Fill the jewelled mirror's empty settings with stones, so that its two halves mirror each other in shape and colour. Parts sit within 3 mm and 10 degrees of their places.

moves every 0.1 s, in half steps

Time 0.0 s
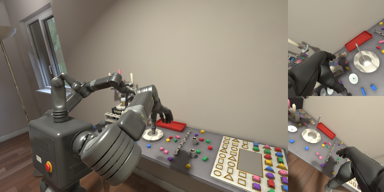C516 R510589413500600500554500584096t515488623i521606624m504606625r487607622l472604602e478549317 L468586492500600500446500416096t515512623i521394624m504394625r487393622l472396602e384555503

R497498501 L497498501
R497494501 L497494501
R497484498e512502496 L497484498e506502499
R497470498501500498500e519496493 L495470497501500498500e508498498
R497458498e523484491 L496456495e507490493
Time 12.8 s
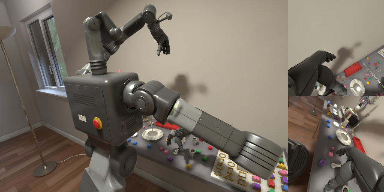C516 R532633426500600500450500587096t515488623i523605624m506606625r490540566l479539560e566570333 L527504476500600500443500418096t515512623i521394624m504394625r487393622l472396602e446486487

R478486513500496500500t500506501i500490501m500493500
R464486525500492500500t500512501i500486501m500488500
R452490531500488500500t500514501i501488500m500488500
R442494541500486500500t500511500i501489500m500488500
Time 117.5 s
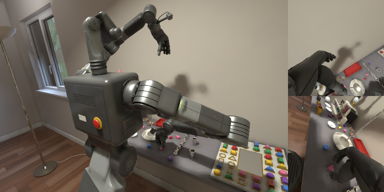C516 R513642448500600500463500593033t515523624i524571625m507572625r490540566l478539559e574575369 L528504476500600500443500418096t515512623i521394624m504394625r487393622l472396602e446486486

hold
R498510499t500502500i500497500m500498500
R498520499t500504500i500495500m500495500
R498526499501502498500
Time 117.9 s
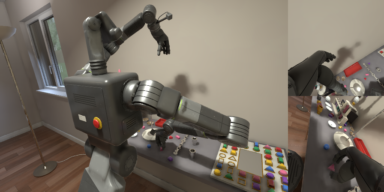C516 R513644448500600500463500593029t515525624i524568625m507570625r490540566l478539559e573576369 L528504476500600500443500418096t515512623i521394624m504394625r487393622l472396602e446486486

R498520499t500504500i500495500m500495500
R498512499t500503500i500495500m500495500
Rt500503500i500495500m500495500
Rt500503500i500495500m500495500
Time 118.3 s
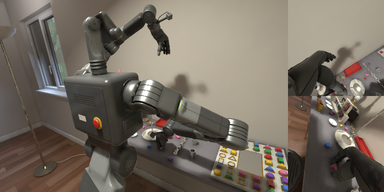C516 R513647448500600500464500593020t515528624i524563625m507564625r490540566l478539559e572578368 L528504476500600500443500418096t515512623i521394624m504394625r487393622l472396602e446486486

Rt500504500i500495500m500495500
Rt500504500i500495500m500495500
Rt500499500i499494500m500495500
Ri499494500m499500500
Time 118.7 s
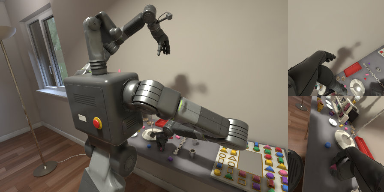C516 R513647448500600500464500593012t515530625i524557626m507558626r490540566l478539559e572578368 L528504476500600500443500418096t515512623i521394624m504394625r487393622l472396602e446486486

R497498500t500502499i499496499m500499499
Rt500510498m500497499
R499494502t501513497i499495497m500494498r500500497l501500497
R504478501
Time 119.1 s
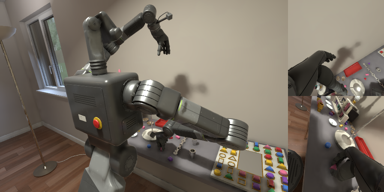C516 R513647448500600500464500593010t515531624i524555626m507558626r490540565l479539559e572578368 L528504476500600500443500418096t515512623i521394624m504394625r487393622l472396602e446486486

R514458501500504500500i498494497r500500497e515470496
R543450502500510500500i498494498r500500497l501501497
R573452502500516500500t501511497
R599460504500522500500m499494497r500500497l500501498
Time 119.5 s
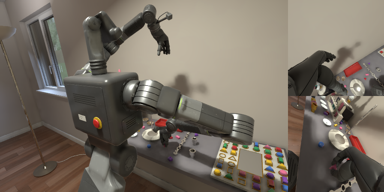C516 R521639448500600500470500595010t515531624i524555625m507557625r490540561l479540555e576571365 L527504476500600500443500418096t515512623i521394624m504394625r487393622l472396602e446486487

R609468504500524500500t501512497r500501497l500500498
R617474508500524500500l500500498
R618480506498524499500r500501497l500501498
R618484506498526499500
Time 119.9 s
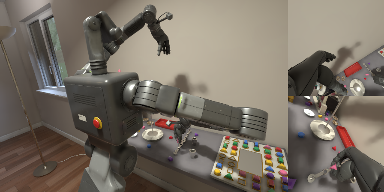C516 R544634449500600500485500599009t515532624i524555626m506557625r490541558l479540552e578561358 L528504476500600500443500418096t515512623i521394624m504394625r487393622l472396602e446486487

R618488506500526500500t502512496i499493497r500501498
R618490506500526500500t502513496l500501499
R618492506500526500500m500494497r500501499
R618492506501528498500t501513496i498493497m500493497
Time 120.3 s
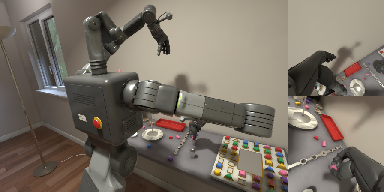C516 R567633451500600500503500600008t515532624i524555625m506556625r490542556l478542551e579557354 L528504476500600500443500418096t515512623i521394624m504394625r487393622l472396602e446486487

R618492506501528498500e504484501
R616494505500528497500
R616496505498528499500
R616498505500530500500
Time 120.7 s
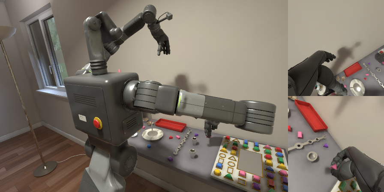C516 R588632452500600500519500598008t515532624i524555625m506556625r490542556l478542551e580555356 L528504476500600500443500418096t515512623i521394624m504394625r487393622l472396602e446486487

R616498505501530498500
R618498506501530498500
R615502506500530497500
R615506506498532499500
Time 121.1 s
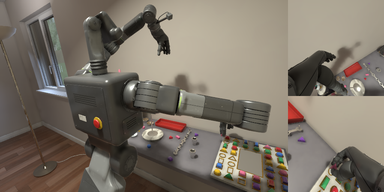C516 R614633453500600500541500591008t515532624i524555625m506556625r490542556l478542551e580557361 L528504476500600500443500418096t515512623i521394624m504394625r487393622l472396602e446486487

R609512504500530497500
R583522502501526498500
R557530500501520498500e496518545
R524522501
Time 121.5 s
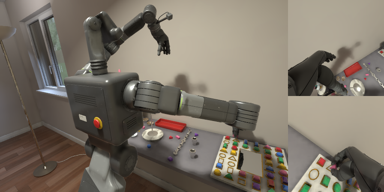C516 R632637453499600500557500582008t515532624i524555625m506556625r490542556l478542551e580560371 L528504477500600500443500418096t515512623i521394624m504394625r487393622l472396602e446486487

R507506500500504497500
hold
hold
hold
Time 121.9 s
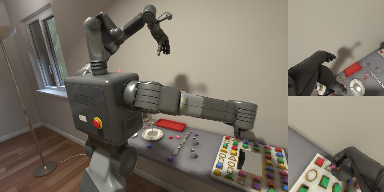C516 R633638454500600500558500581008t515532624i524555625m506556625r490542556l478542551e580561373 L528504476500600500443500418096t515512623i521394624m504394625r487393622l472396602e446486487

hold
hold
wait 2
R494508501500502500500
R496520502500506500500
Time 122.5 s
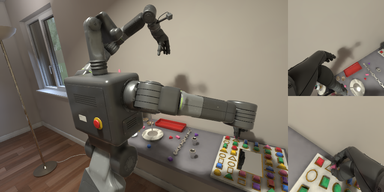C516 R633639454500600500559500581008t515532624i524555625m506556625r490542556l478542551e580561373 L528504476500600500443500418096t515512623i521394624m504394625r487393622l472396602e446486486

R496526502
R497520500500502500500
R496510499
hold
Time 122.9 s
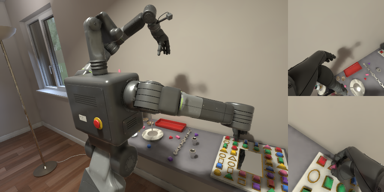C516 R633643454500600500560500580008t515532624i524555625m506556625r490542556l478542551e579563375 L528504477500600500443500418096t515512623i521394624m504394625r487393622l472396602e446486486

hold
hold
hold
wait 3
R497498498t501507498i499496499m500496498
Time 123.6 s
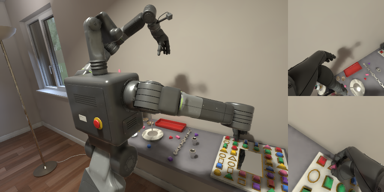C516 R633643454500600500560500580008t515532624i524555625m506556625r490542556l478542551e579563375 L528504476500600500443500418096t515512623i521394624m504394625r487393622l472396602e446486486

Rt500499500i500499500m500499500
Ri500501500m500501500
Rt500499500i500502500m500502500
Rt500498500i500502500m500502500
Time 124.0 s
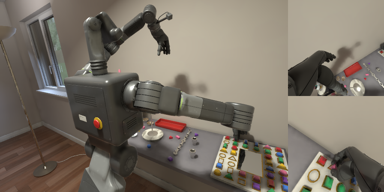C516 R633644454500600500560500580012t515531624i525557625m506558625r490542556l478542551e579563375 L528504476500600500443500418096t515512623i521394624m504394625r487393622l472396602e446486486

Rt500497500i500503500m500503500
R497498500t500495500i500510499m500509500r500500503l500499503
R497494500t500497500i499511499m500510500r500499504
R494474501t500499500m501509500r500498507l501498506
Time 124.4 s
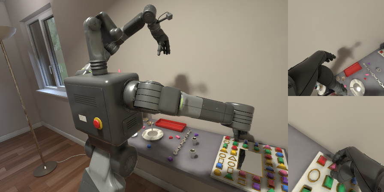C516 R633643454500600500560500580025t515527624i524567625m506567625r490542559l478541553e579563375 L528504476500600500443500418096t515512623i521394624m504394625r487393622l472396602e446486486

R489452504i499502500l500499504
R470446513500498500500i500498501m500499501r499500503l500500503
R445456524500496500500i500498501r500500502l500500502
R416472535500494500500m500497500r500500502
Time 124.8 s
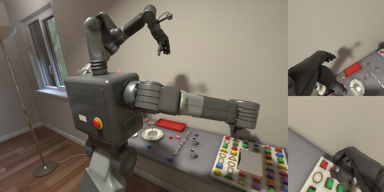C516 R628636456500600500559500581025t515527624i524567625m506568626r490541564l478540557e580559371 L528504476500600500443500418096t515512623i521394624m504394625r487393622l472396602e446486487

R402482544500492500500r500500502
R391490548500492500500r500500502l501500501e500498510
R387494550499492502500e498504519
R387494550500492500500e498506523
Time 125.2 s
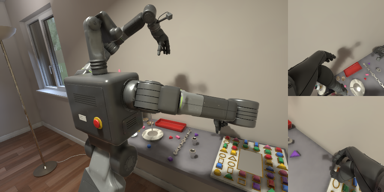C516 R606633466500600500554500584024t515527624i524566626m506567625r490541566l479540559e580559372 L528504476500600500443500418096t515512623i521394624m504394625r487393622l472396602e446485487

R388496549500492500500
R388496549500492500500
R391496548499492502500
R390496550502492501500
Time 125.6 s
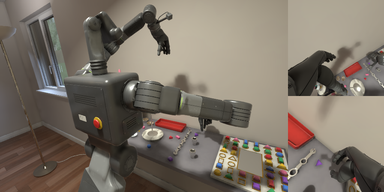C516 R585633476500600500550500587024t515527624i524566626m506567625r490541566l479540559e579562378 L528504476500600500443500418096t515512623i521394624m504394625r487393622l472396602e446486487

R394496548500492500500e488516549
R410502540500494500500e488514546
R433502530500496500500
R461500516
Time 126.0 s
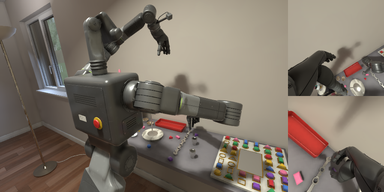C516 R570633483500600500547500588024t515527624i524566626m506567625r490541566l479540559e577565386 L528504477500600500443500418096t515512623i521394624m504394625r487393622l472396602e446486486

R484498505
hold
hold
hold
hold
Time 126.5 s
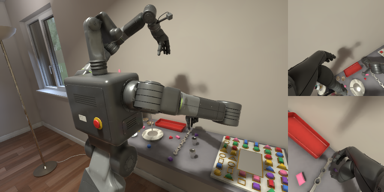C516 R568633483500600500547500589024t515527624i524566626m506567625r490541566l479540559e576566387 L528504476500600500443500418096t515512623i521394624m504394625r487393622l472396602e446486486

R497498500
Re492520494
Re485540486
Re478556486
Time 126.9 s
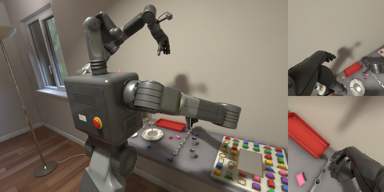C516 R568633484499600500547500589024t515527624i524566626m506567625r490541566l479540559e575569386 L528504476500600500443500418096t515512623i521394624m504394625r487393622l472396602e446485486

Re475558486
Re471558488
Re467558490
Re465556494
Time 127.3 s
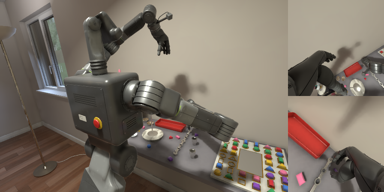C516 R568633484499600500546500589024t515527624i524566626m506567625r490541566l479540559e569580384 L528504476500600500443500418096t515512623i521394624m504394625r487393622l472396602e446486486

Re462556497
Re458554499
Re454554501
Re449554504
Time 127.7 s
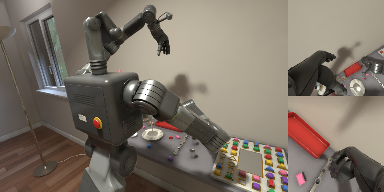C516 R568633484499600500547500589024t515527624i524566626m506567625r490541566l479540559e562591383 L528504476500600500443500418096t515512623i521394624m504394625r487393622l472396602e446486486

Re450550507
Re464534505
hold
hold
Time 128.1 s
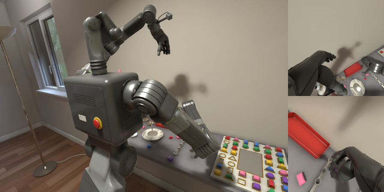C516 R568634484499600500546500589024t515527624i524566626m506567625r490541566l479540559e554598384 L528504476500600500443500418096t515512623i521394624m504394625r487393622l472396602e446486486

hold
B499505500
B496518500
B492534501
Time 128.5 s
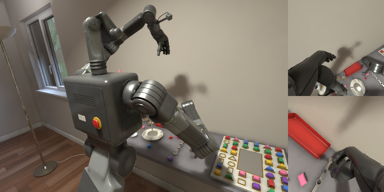C516 R565634485499600500547500588024t515527624i524566626m506567625r490541566l479540559e552598385 L526504477499600500443500418096t515512623i521394624m504394625r487393622l472396602e444486487

B490544501
B490545501
B492537500
B495521500
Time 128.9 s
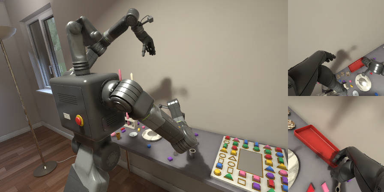C516 R547633493501600500546500589024t515527624i524566626m506567625r490541566l479540559e536598392 L505503486501600499443500418096t515512623i521394624m504394625r487393622l472396602e427486495

hold
hold
hold
hold
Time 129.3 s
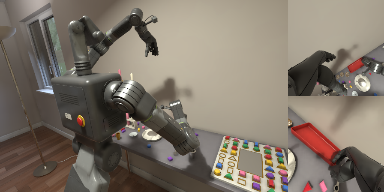C516 R550634491499600500547500588024t515527624i524566626m506567625r490541566l479540559e535598392 L510504483499600500443500418096t515512623i521394624m504394625r487393622l472396602e427486494

hold
hold
hold
hold
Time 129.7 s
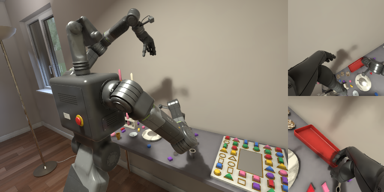C516 R547633492500600500546500589024t515527624i524566626m506567625r490541566l479540559e535598393 L506504485500600500443500418096t515512623i521394624m504394625r487393622l472396602e426486495

hold
hold
hold
Re514488498
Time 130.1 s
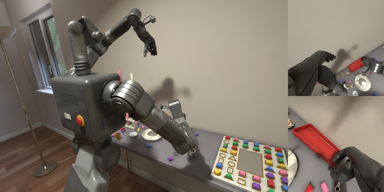C516 R548634492500600500546500589024t515527624i524566626m506567625r490541566l479540559e535598392 L508504485500600500443500418096t515512623i521394624m504394625r487393622l472396602e426486494

Re534468495
Re548454493
Re548448496
R498498499e546448499
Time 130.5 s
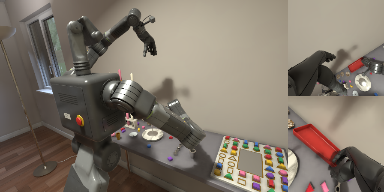C516 R548634492500600500546500589024t515527624i524566626m506567625r490541566l479540559e542590391 L508504485500600500443500418096t515512623i521394624m504394625r487393622l472396602e426486494

Re543446502
Re539446504
Re535444506
Re531446508
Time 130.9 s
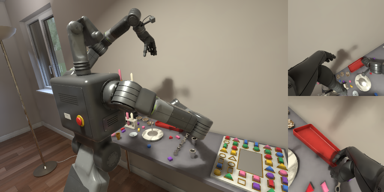C516 R548634492500600500546500589024t515527624i524566626m506567625r490541566l479540559e550580392 L508504485500600500443500418096t515512623i521394624m504394625r487393622l472396602e426486494

Re527446510
R496496499t500497500i500503500m500503500e523450510
R484486491t500492500i500508500m500508500e518462503
R467478480500502500500t500489500i500511500m500511500e512480491
